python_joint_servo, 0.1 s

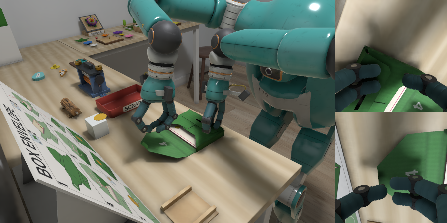R joints 130 57 -93 101 91 -75 -105, 570 -99 67, 25 -2 -97, -97 5 -25, 4, tips 0 -14 130, 12 6 129, -12 8 131. L joints 126 35 -83 115 -100 90 132, 430 -30 31, 30 7 -95, 86 40 31, 27, tips 0 23 130, 12 -21 131, -12 -21 131. Torso joints 349. Base. Camera 844 329 436, -52 -68 -53, -77 64 -7
right.servo_j([2.275, 0.996, -1.619, 1.759, 1.586, -1.311, -1.830])
right.gripper.move(0.004)
right.move_thumb(0.000, -0.014, 0.130)
right.move_index(0.012, 0.006, 0.129)
right.move_middle(-0.012, 0.008, 0.131)
left.servo_j([2.193, 0.603, -1.456, 1.999, -1.747, 1.569, 2.306])
left.gripper.move(0.027)
left.move_thumb(0.000, 0.023, 0.130)
left.move_index(0.012, -0.021, 0.131)
left.move_middle(-0.012, -0.021, 0.131)
torso.move(0.349)
base.move(0.000, 0.000, 0.000)

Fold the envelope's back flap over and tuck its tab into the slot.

right.servo_j([2.273, 0.993, -1.619, 1.751, 1.587, -1.311, -1.833])
right.gripper.move(0.016)
right.move_thumb(0.000, -0.018, 0.130)
right.move_index(0.012, 0.015, 0.130)
right.move_middle(-0.012, 0.016, 0.131)
left.servo_j([2.188, 0.601, -1.468, 2.002, -1.766, 1.564, 2.313])
left.gripper.move(0.030)
left.move_index(0.012, -0.027, 0.135)
left.move_middle(-0.012, -0.022, 0.131)
